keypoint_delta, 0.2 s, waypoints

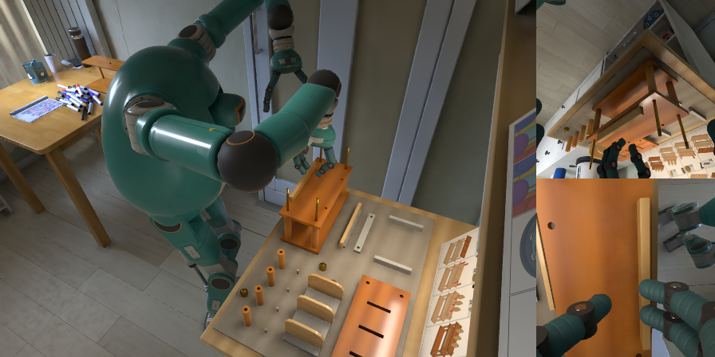R 86 577 688, -6 100 4, -88 -7 47, 21, tips 0 -20 146, 12 19 146, -12 18 146. L 43 503 900, 10 87 -49, 99 -3 16, 126, tips 0 75 145, 12 -74 147, -12 -74 147. Base. Camera 753, -3 66 75, 100 5 0

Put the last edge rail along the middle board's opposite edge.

R547501473504501500496499504t500500501i500500500m500500500 L501500500499500499499500500 B500500500
